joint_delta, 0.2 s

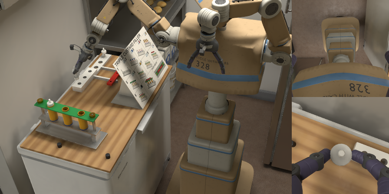R joints 6 138 -63 112 -20 -4 -99, 171 -748 202, 17 -52 -84, -95 -32 0, 26, tips 0 -20 146, 0 22 146. L joints 167 -14 -126 77 -28 84 -63, 284 -10 434, 0 0 -100, 0 -100 0, 126, tips 0 75 146, 0 -74 147. Torso joints 541. Base. Camera 1638 288 1390, -72 -31 -63, -36 93 -5

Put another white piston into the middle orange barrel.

R505487584491462521451485t500513495i500480493 L499501502502499497501500 T501 B500500500
